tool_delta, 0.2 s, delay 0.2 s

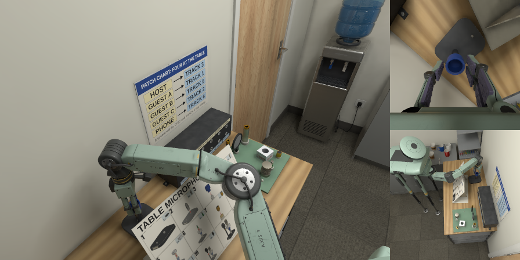R -258 696 447, 0 100 0, 20 0 -98, 50. Base. Camera 828, -4 64 77, 100 6 0

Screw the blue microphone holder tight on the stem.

R500500500500501454500 B500500500
